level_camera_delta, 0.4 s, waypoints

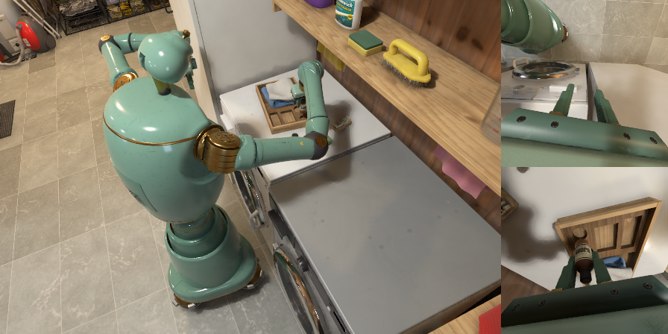R 129 886 1065, -8 94 33, -97 0 -23, 29. L -360 856 1230, 0 100 0, -22 0 98, 39. Base. Camera 1831, -8 77 64, 99 10 0

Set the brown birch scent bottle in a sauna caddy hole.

R503503498501500500471 L499500500500500500501 B500500500
